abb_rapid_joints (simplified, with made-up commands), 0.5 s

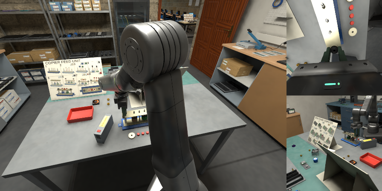R joints -70 30 88 0 63 -57, 282 415 112, 0 0 -100, -80 -60 0, 25. Torso joints 419. Base. Camera -96 48 624, 67 42 -61, 53 -85 0
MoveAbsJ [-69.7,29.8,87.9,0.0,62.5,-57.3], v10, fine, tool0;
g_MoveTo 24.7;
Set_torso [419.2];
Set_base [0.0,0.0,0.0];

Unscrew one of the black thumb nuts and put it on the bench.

MoveAbsJ [-75.0,22.4,95.1,-0.1,62.6,-55.5], v150, fine, tool0;
g_MoveTo 0.0;
Set_base [0.0,0.1,0.0];
